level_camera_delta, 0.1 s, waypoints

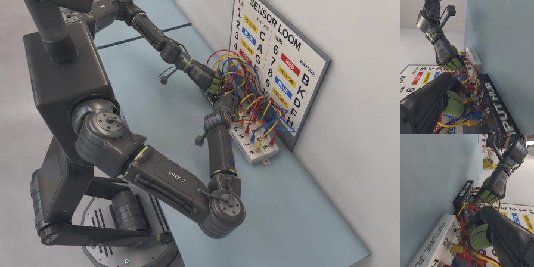R 130 826 720, 67 67 32, -42 -2 91, 1, tips 17 35 124, 16 59 126, 7 45 63, -10 43 57, -21 42 51. L 70 825 845, 71 67 21, -41 15 90, 3, tips 15 -33 124, 16 -57 125, 7 -45 63, -10 -43 57, -22 -42 51. Base. Camera 896, 0 79 61, 100 0 0

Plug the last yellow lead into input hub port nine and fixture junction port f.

R500502500500500501499t499514496i503484494m500500501r499500500l500500500 L500501500500500501498t502487496i502514495m500500500r499500499l500500501 B500499500
